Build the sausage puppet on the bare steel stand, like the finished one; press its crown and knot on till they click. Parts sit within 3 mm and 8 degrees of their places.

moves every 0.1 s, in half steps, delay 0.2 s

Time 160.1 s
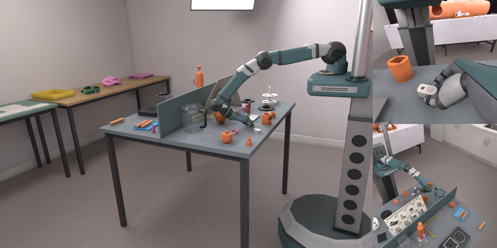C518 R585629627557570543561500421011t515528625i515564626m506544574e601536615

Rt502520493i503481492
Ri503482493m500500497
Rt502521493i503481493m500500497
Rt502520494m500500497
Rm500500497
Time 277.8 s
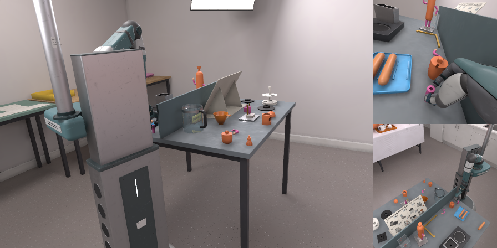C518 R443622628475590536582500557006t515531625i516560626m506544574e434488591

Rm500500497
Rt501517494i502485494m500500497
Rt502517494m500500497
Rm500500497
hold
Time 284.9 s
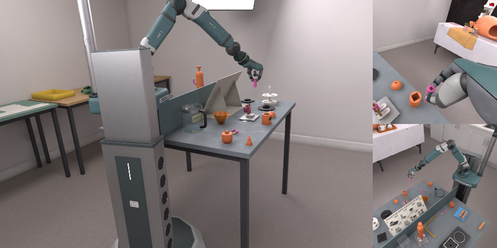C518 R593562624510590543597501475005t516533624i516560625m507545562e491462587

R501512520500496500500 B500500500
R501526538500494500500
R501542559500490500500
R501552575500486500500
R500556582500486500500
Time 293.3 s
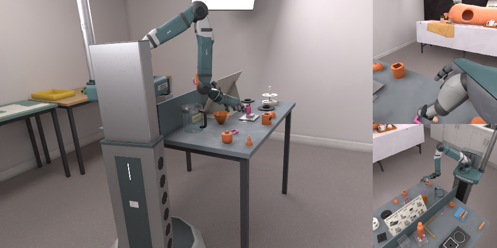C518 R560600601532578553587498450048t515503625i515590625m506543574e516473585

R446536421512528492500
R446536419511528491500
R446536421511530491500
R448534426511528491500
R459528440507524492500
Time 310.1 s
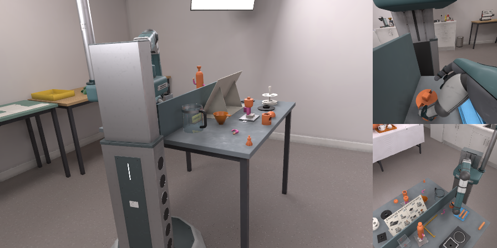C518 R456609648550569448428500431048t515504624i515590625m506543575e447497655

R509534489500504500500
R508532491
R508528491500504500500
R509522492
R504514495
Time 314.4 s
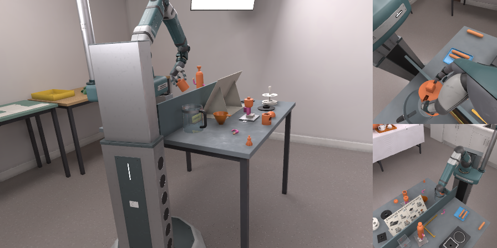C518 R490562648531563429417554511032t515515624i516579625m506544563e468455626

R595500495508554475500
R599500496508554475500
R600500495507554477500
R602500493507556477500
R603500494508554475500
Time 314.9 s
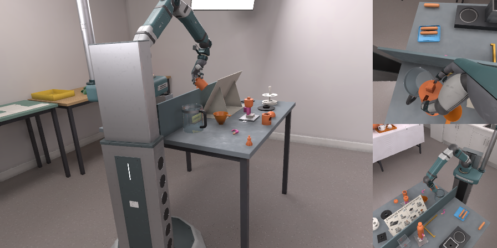C518 R517562645505564423449568553032t515515624i516579625m506544563e483457619

R606500494508554475500t504527494i502473494m500501500
R604500493507552477500
R604500493508550478500
R604500490508550478500
R604500484508552478500
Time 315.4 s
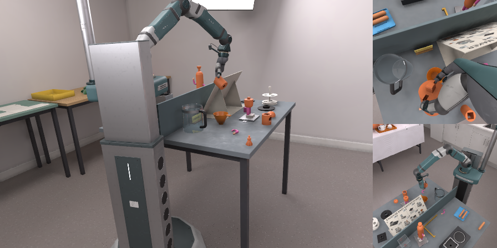C518 R545562642481570431499570572032t516515624i515579625m506545563e495462612

R600498473508552478500
R590498451510552479500
R576500431509552481500
R561498415509550481500
R546498405509548484500
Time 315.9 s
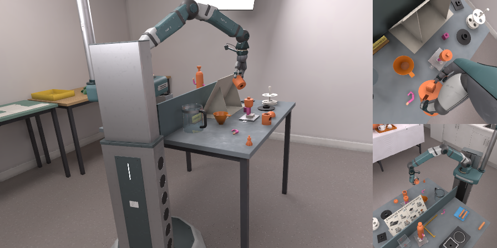C518 R572562634465580451547560565032t516515624i515579625m506545563e506467604

R539498401508548485500
R537498400508546485500
R537498397508546485500t501527494
R537498397508546485500
R537498397509544484500
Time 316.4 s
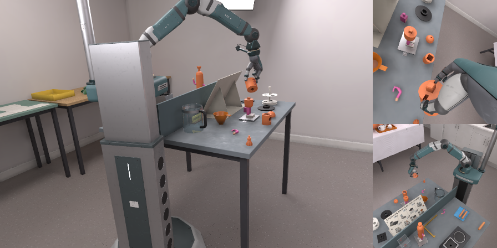C518 R584562608460588476580546538032t516515624i515579625m506545563e507462589

R535498396509544484500
R535498396508544485500
R535498396508544485500
R534498394509542484500
R534500394507542482500
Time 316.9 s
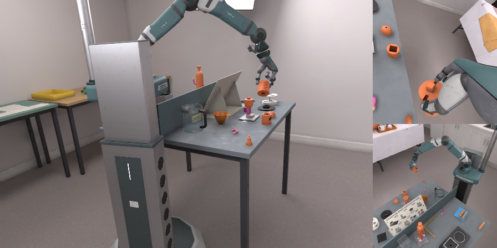C518 R595562581468595499595532502032t516515624i515579625m506545563e507460576

R533500396507542482500
R534498397507540482500
R534498397507538482500t500527494
R533500396507538482500
R531500397509538481500
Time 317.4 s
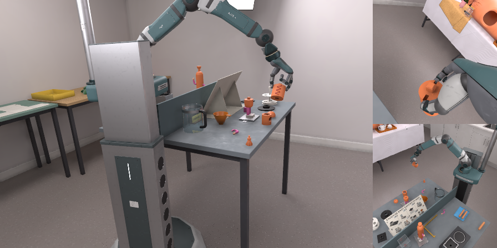C518 R605562554487598517592519466032t516515624i515579625m506545563e508461564

R531500397509538481500
R531500397509536481500
R533500399507534480500
R533500399507532480500
R530502399508534478500
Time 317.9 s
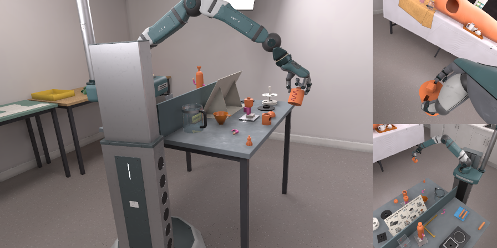C518 R615562527511596526577508437032t514515624i515579625m506545563e510467553

R526510403512536474500
R518522412514538469500
R499544441516538463500
R480560474518534458500
R474556496516526463500
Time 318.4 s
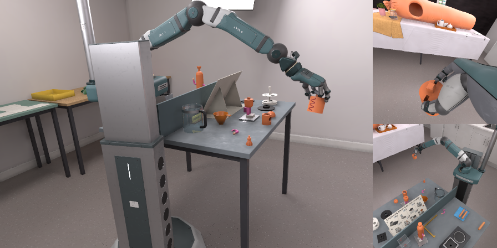C518 R624565502543586528552501415032t514515624i515579625m506545563e513477542

R479540506511516475500
R489522504506508487500
R496508502
hold
hold
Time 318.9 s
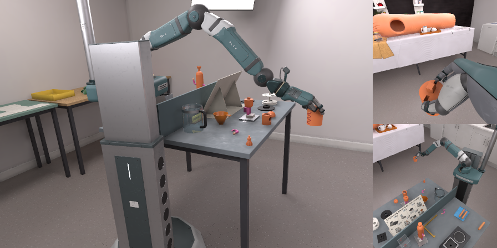C518 R620575501567569526536500407032t513515624i515579625m506545563e514481540

R500498500t504526494
hold
B499500502
B497500507
B493500514
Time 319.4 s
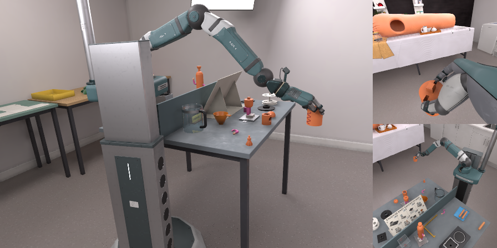C518 R620576501567570526536500407032t514515624i515579625m506545563e514481540

B489500522
R500500500 B485500530
B481499537
R499498502 B478499543
R499498502 B475499548
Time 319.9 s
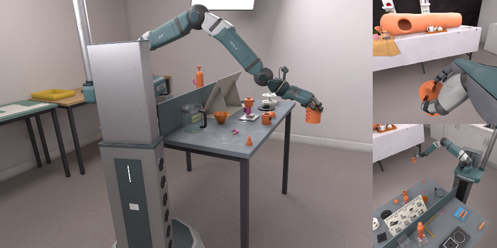C518 R622576510564570532544500410032t515515624i515579625m506545563e513481540

B472499554
B469498561
R500500500 B467498566
B465498569
B463497572
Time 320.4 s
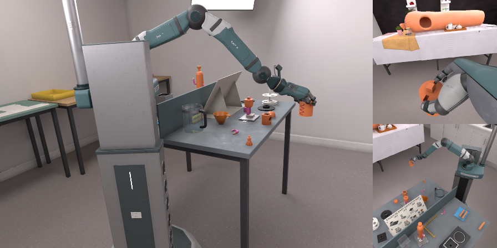C518 R625575535556570545562500421032t515515624i515579625m506545563e512481542

B461497577
B460497578
R500500500 B459497579
B459497581
B459496582
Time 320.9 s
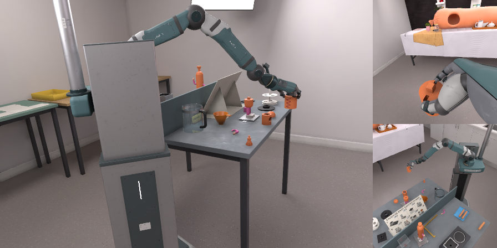C518 R620575568541570559582500442032t515515624i515579625m506545563e510481543

B458496581
B459496579
B460497577
B461497575
B462497572
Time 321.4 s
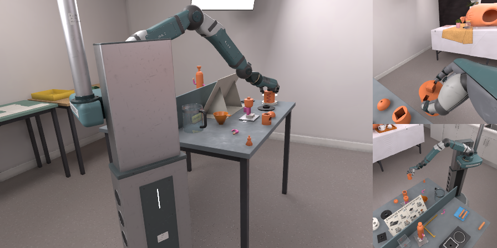C518 R603576602521570569596500471032t515515624i515579625m506545563e507481543

B464497570
R500498500 B467497565
B470497560
B472498554
R500500500 B474498547
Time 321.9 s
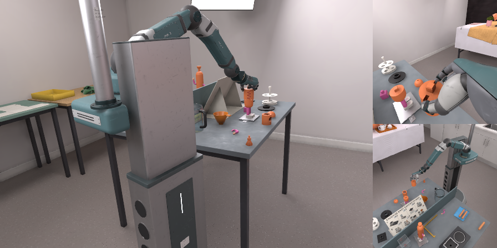C518 R581575626501570572600500498032t515515624i515579625m506545563e505481543

B477498542
B481498537
B485499530
R500498500 B489499522
B492499516
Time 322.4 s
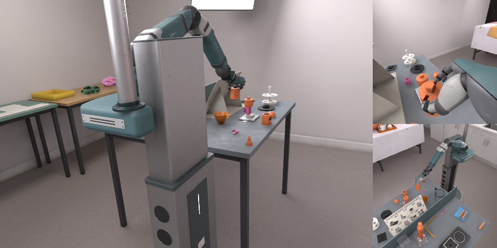C518 R565576637489570571599500515032t515515624i515579625m506545563e503481542

R501500498 B496499510
R500500500t502527494 B498499506
B496499506
B491499509
B485499511
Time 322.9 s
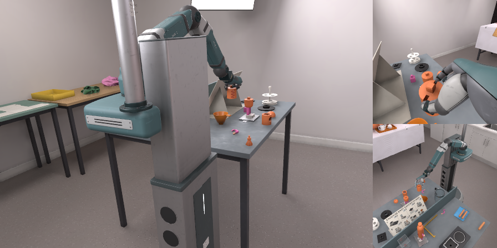C518 R561576639486570570598500519032t515515624i515579625m506545563e504481541

B480499512
B475499513
B470499515
B465499518
B460499522
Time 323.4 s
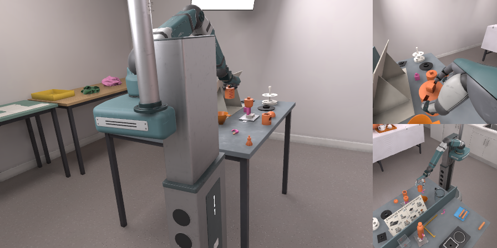C518 R559576640482570569597500526032t514515624i515579625m506545563e507481539

B456499525
R498500499 B452499528
B449499532
R500498500 B445498536
B442498538
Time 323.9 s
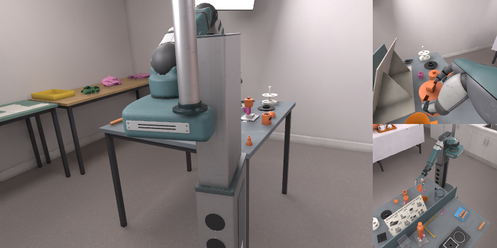C518 R560576638473570567593500537032t514515624i515579625m506545563e520481533

B439498540
R500500500 B436498542
B433498545
B431498547
B430498550
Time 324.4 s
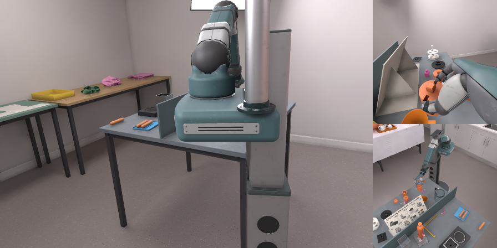C518 R562575637463570561586500552032t514515624i515579625m506545563e539481526

B429497552
B428497553
B428497552
B428497552
B428497554
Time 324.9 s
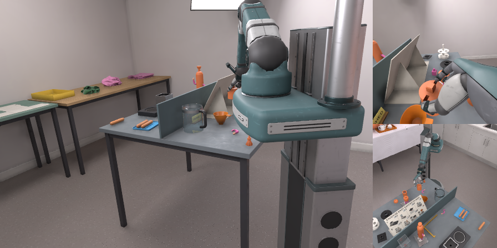C518 R563575636451570553574500568032t514515624i515579625m506545563e563481523

B428497553
B429497552
B430497551
B432497550
R497500500 B435497548
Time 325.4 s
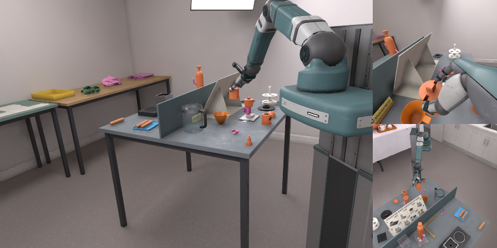C518 R565575635442570542559500581032t514515624i515579625m506545563e587481524

B437497546
B440497544
B443497541
B446497538
B450498535
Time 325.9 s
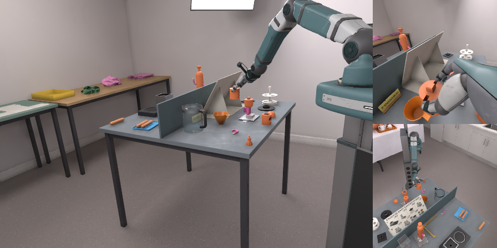C518 R566575634435570530543500590032t514515624i515579625m506545563e608481529

R500498500 B454498531
B458498529
R500500500 B463498526
B468499521
B472499516
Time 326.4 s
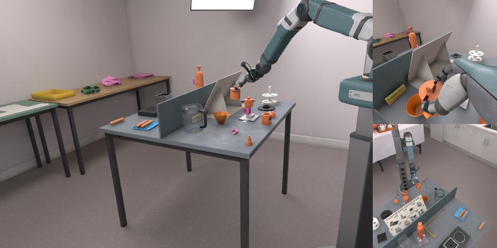C518 R566575633431570521530500595032t514515624i515579625m506545563e623481536

R500498500 B477499513
B483499510
B488499507
R498500499 B493499505
B497499499
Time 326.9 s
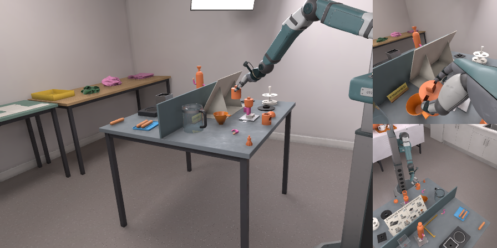C518 R568575634430570517524500597032t514515624i515579625m506545563e631481540

B500499487
B501499470
R503498500 B500499456
B500499448
R502500501 B500499449
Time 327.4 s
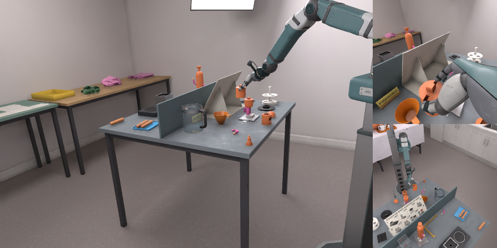C518 R578576642432570522530500595032t514515624i515579625m506545563e635481543

R500500500 B500499459
B499499478
R498498499
hold
hold
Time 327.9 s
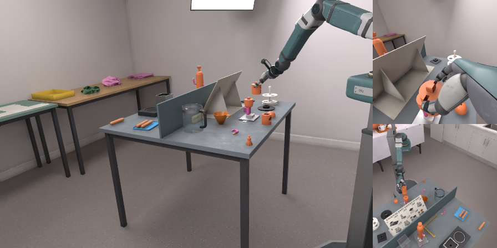C518 R602576655435570531544500590032t514515624i515579625m506545563e646481550

hold
hold
R490500518 B500500500
R478500537
R467506556500498500500
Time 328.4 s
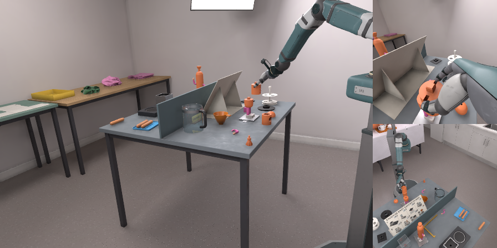C518 R602575655435570531543500590032t514515624i515579625m506545563e645481550

R465510565
R476522546500500500500
R491528519
R502520504500500500500
hold
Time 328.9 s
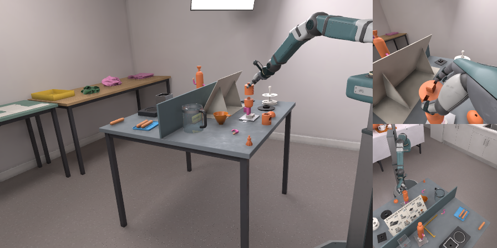C518 R594579668435570529542501591032t514515624i515579625m506545563e643496555

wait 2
R500498500
R500500500
R498506499
R497510500
R497512500
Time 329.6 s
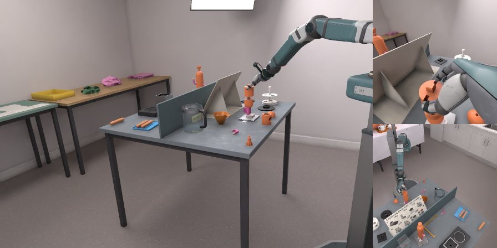C518 R594581668435570530542501591032t514515624i515579625m506545563e642499555

R500510500
R501512498502502501500
R501512498502502504500
R501512498503502505500
R501512498505504507500
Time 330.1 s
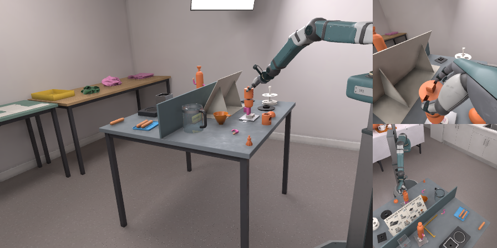C518 R594585668434569530543501590032t514515624i515579625m506545563e642502556

R501508498503502505500
hold
hold
Rt501520497i502479497
Rt500507499i501493499
Rt500499500i500501500
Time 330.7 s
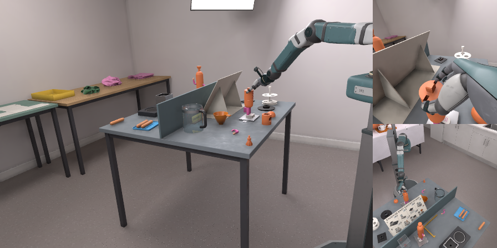C518 R594587668432566533544500590032t514515624i515579625m506545563e642503556

Rt500497500i500503500
Rt501495500i500504500
Rt501492500i500507500m500499505
Rt501495500i501504500m500498507
Rm500498507
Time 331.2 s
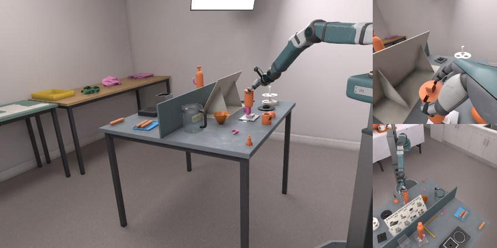C518 R594586668432566533544500590039t514511624i514583625m506545563e642503556

Rt500501500i500499500m500500506
Ri500499500m500500504
Rm500500503
hold
hold
R507482495500500500500t500489500i500510500
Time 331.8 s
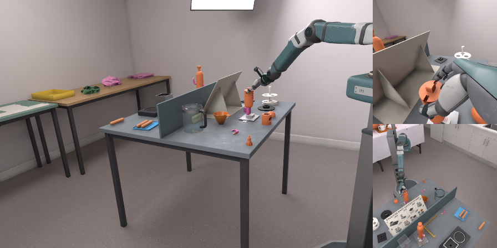C518 R594586668432566533544500590042t515508624i515586625m506543574e642503556

R511462491
R489456485502500504500i500508500
R458462482505498510500
R428474479506494511500
R410486472509492514500
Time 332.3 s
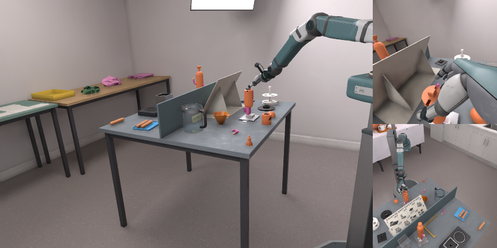C518 R593579666431564534544500590057t515498624i515596625m506543574e642497555

R418510455508492515500
R435532438507494517500
R462550427505494512500
R488564420503496508500
R502568419503496508500
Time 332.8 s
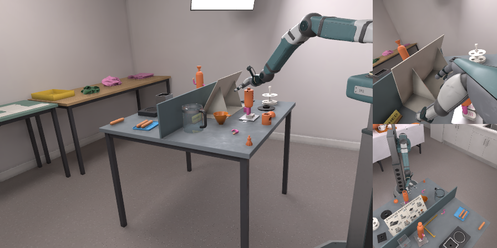C518 R573581654421552533539499592058t515497624i515596626m506543574e634497551

R504570419502496507500
R504572419502496507500
R506570420502496507500
R507572422502496507500
R506570420502496507500
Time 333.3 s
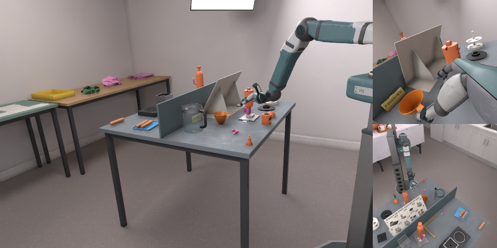C518 R574600632417545532536499593058t515497624i515596626m506543574e629501550

R506570420502496507500
R506566426502496507500
R504554440502496504500
R501536459502498504500
R500518479500498503500
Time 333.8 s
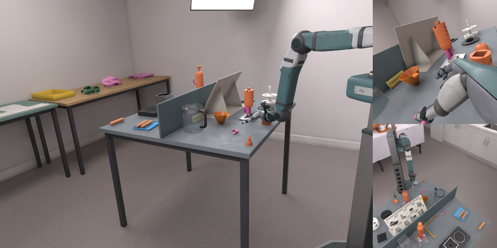C518 R576618611413540530533500594058t515497624i515596626m506543574e625513549

hold
hold
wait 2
B501500500
B509500500
B521500500
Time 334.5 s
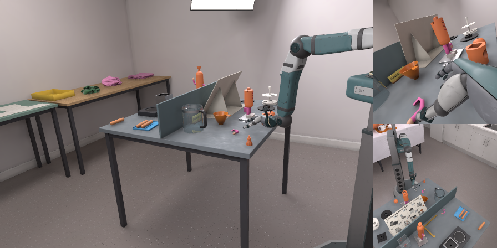C518 R576621607413539530532500595058t515497624i515596626m506543574e624518549

B528500501
B523500503
hold
hold
hold
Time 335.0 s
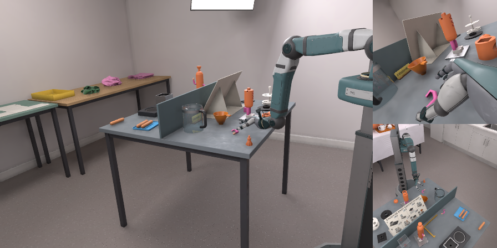C518 R566622603413539530532499595058t515497624i515596626m506543574e615518545

hold
hold
hold
hold
hold
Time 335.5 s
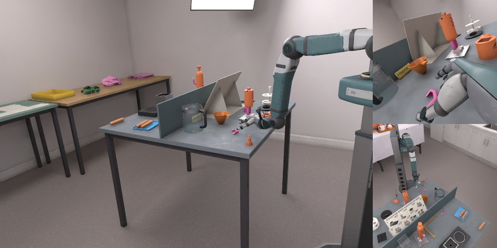C518 R567621603413539529532500595058t515497624i515596626m506543574e615518545

hold
R500500500
R500502500
hold
hold
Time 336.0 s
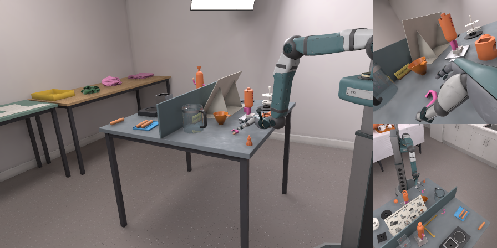C518 R567621603413539530532500595058t515497624i515596626m506543574e615518545

hold
R492512503
R483526504
R483528504500498500500
R486524504
R489520504500498500500
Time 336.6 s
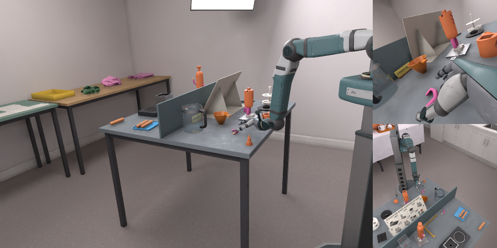C518 R565624604412538529531500595058t515497624i515596626m506543574e614521544

R489518504
R490516505
R492514503
R497508500
R500502500500500500500
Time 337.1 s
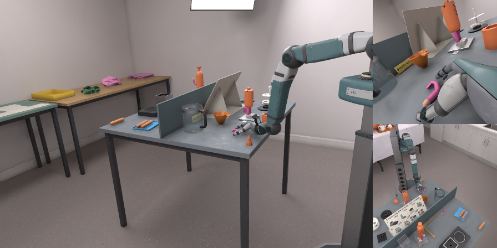C518 R562630605412538528530500595058t515497624i515596626m506543574e613528543

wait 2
Rt499506500i500496500
hold
Rt499506500i500496500
Rt499506500i500496500
Rt499506500i500496500
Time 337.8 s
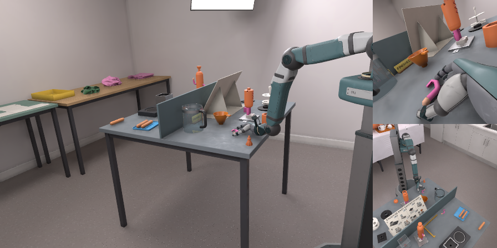C518 R561631605412538527530500596051t516502624i515593626m506543574e613529543

Rt499506500i500496500
Rt499505500i500496500
Rt499505500i500495500
Rt499509500i500491500m500500499
Rt500519499i501481500m500500497
Rt501528496i502473497
Rm500500497
